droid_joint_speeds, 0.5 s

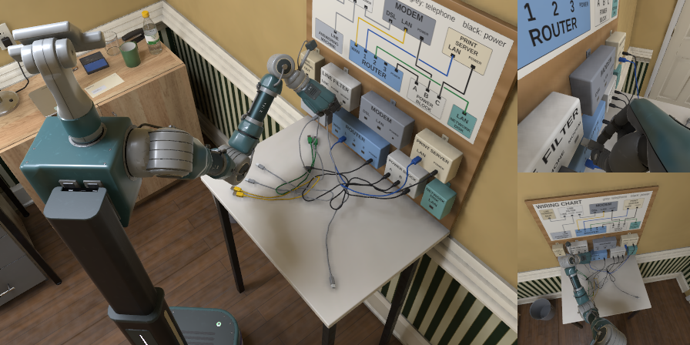R joints 34 12 28 96 -53 -103 93, 472 -551 261, 36 -41 -84, -75 -66 0, 1, tips 17 36 124, 16 58 125, 7 45 62, -10 43 56, -22 42 51. Torso joints 864. Base. Camera -626 -485 1248, 64 11 -76, 8 -99 -8

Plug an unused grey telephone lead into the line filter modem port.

[-0.07, -0.01, 0.01, 0.01, 0.03, 0.17, 0.09, 1.00, 0.000, 0.000, 0.000, 0.000, 0.000, 0.000, 0.000, 0.000, 0.000, 0.000, 0.000, 0.000, 0.000, 0.000, 0.000, 0.000, 0.000, 0.000, 0.000]
